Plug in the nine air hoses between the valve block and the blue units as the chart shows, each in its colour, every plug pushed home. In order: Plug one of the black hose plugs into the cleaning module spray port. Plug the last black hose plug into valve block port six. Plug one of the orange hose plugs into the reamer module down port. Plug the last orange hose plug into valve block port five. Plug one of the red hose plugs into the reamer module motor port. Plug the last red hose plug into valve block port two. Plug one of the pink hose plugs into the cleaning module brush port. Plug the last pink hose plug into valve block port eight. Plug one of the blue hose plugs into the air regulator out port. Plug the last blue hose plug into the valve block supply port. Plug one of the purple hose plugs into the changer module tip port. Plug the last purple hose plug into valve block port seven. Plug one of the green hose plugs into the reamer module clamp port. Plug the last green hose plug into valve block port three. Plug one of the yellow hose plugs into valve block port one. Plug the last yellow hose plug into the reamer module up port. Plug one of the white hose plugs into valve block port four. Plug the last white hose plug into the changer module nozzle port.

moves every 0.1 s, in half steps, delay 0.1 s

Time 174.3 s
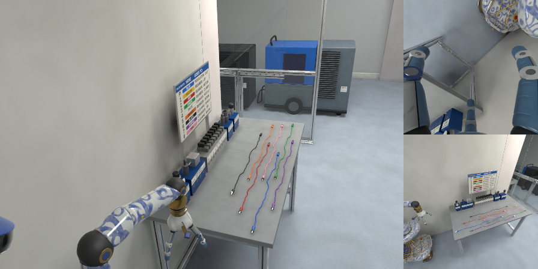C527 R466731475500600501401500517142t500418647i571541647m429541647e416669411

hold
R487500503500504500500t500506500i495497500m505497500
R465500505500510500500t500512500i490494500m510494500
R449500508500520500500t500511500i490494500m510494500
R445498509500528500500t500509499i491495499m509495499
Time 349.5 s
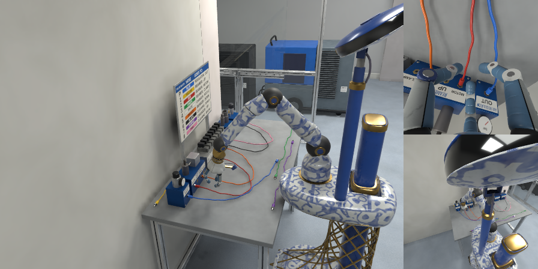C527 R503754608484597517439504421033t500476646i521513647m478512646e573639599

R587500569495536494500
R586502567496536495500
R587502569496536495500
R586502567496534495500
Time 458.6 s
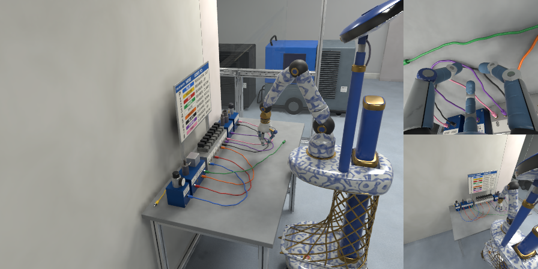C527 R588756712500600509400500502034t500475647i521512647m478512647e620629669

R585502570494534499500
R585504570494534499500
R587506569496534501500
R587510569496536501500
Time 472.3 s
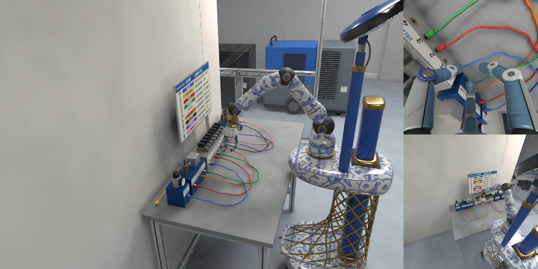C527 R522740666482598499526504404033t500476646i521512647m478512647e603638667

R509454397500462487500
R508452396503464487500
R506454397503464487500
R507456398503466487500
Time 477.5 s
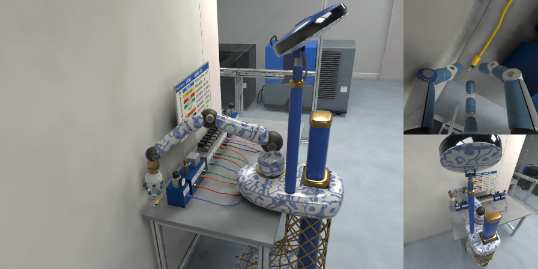C527 R419765597487599505592514464033t500476646i521512647m479512647e498671617

Rt500499501
hold
hold
R512516506493496485500
R523530509489494473500
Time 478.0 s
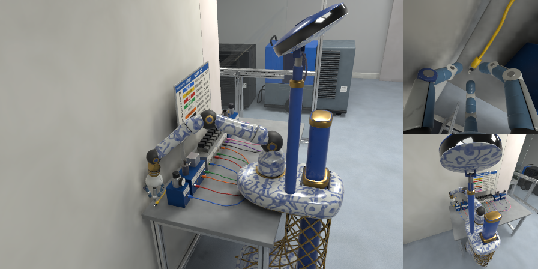C527 R419767597488599505593513465033t500475647i521512647m479512647e497673617

R518534509492496481500
R507528505
R501520502501500502500
R500516500
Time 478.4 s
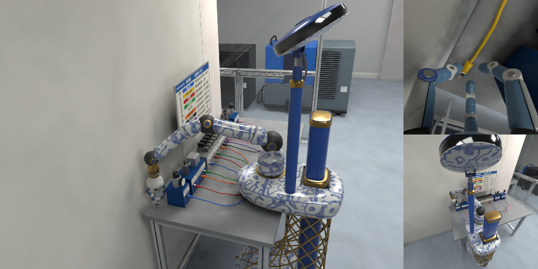C527 R422774598499600500594501467033t500475647i521512647m479512647e495679619

R502512499500500500500
R504508499499500496500
R504506499
R503508497
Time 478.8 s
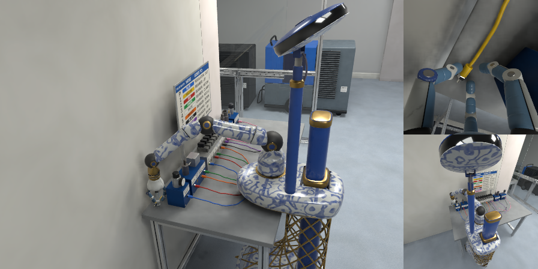C527 R423776598500600500594500467033t500475647i521512647m479512647e494681619

R500506500
R496506501
hold
R498502501
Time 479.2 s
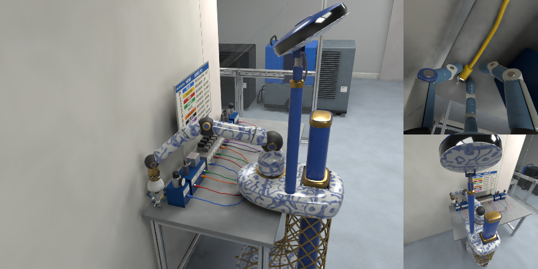C527 R422777598500600500594500466033t500476647i521512647m479512647e494682618

Rt500499500
hold
Rt500503500i497498500m503499500
Rt500505500i495497500m505497500
Rt500505500
Rt500505500i495497500m505497500
Rt500505500i495497500m505497500
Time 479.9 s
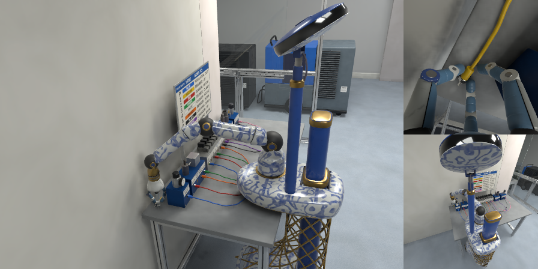C527 R422777598500600500594500466024t500480647i517510647m482510647e494682619

Rt500500499i495497500m501500500
Rt500499499i495497499
Rt500508496i492495495m510494495
Rt500521491i478487485m524486485
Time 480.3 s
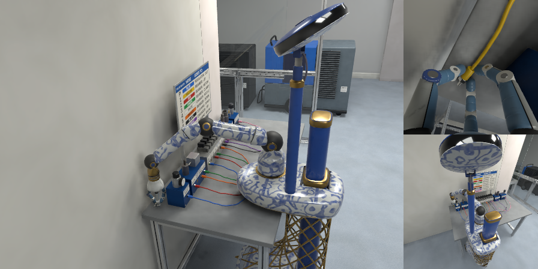C527 R422777598500600500594500466019t500481646i512507647m484509647e494682619

Rt500530483i469482473m533481473
Rt500524487i476484481m522485483
Rt500523487m517486486
Ri479484482
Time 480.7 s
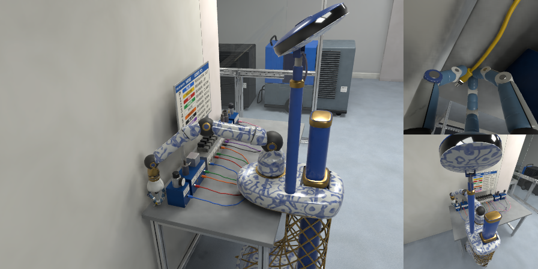C527 R422777598500600500594500466007t500484646i507508644m495507642e494682619

hold
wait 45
R500474500
R500444500
R499412498497502503500
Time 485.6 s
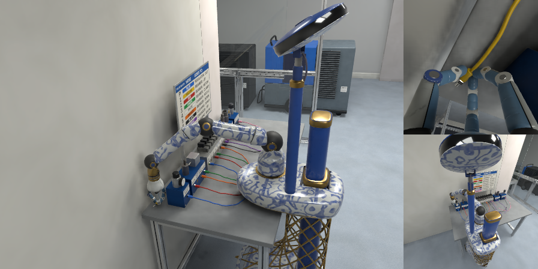C527 R422774598500600500594500466007t500484646i507508644m495507642e495679619

R497394497494504502500
R496386495490508503500t500524486i477483480m519485484
R495386494484512505500t500527484i474482477m522483481
R494390489476514509500t500530481i471480473m524481477
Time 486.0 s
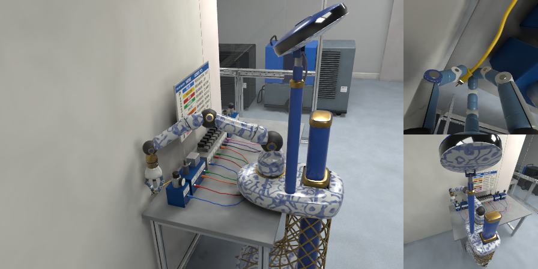C527 R422752597497600494593501462007t500484646i507508644m496507642e500667622

R491392486470518511500t500531480i470479471m526481475
R490394485472520513500
R489396483473522514500
R488396482471522516500t500529482i472481474m523481478
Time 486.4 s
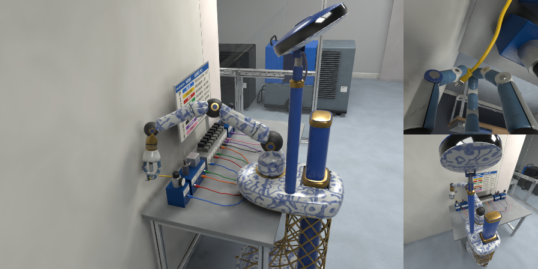C527 R420729593486596477587501451007t500484646i507508644m496507642e508656627

R488394482473524517500t500529481i471480473m524481477
R488392482474524516500t500531480i470479471m525480475
R486392480475524517500t500529482i472480474m523481478
R485394481475524520500t500524486i477483481m518484484
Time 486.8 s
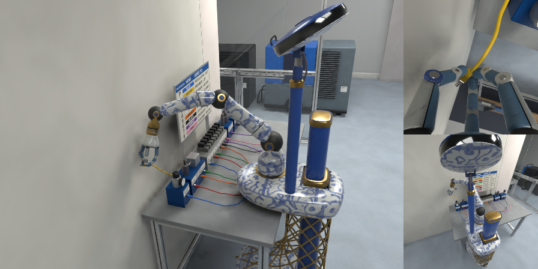C527 R417706589469588463577500436007t500484646i507508644m496507642e516647630

R486394483476524522500
R489392483479522522500
R489394486479522522500i477483480
R490394488479522525500t500523487i479484482m517485485
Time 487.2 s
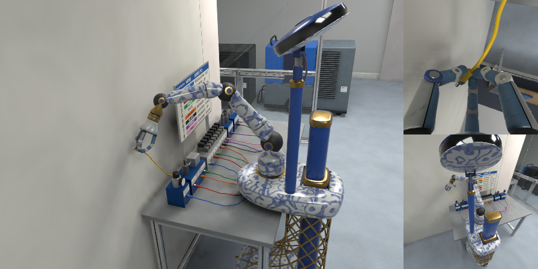C527 R413683585450575457565500424007t500484646i507508644m496507642e525639630

R491400492482522525500t500524486i477483480m518484484
R493404495483520524500t500523487i478484482m517485485
R496412498485518523500
R497416500486516524500
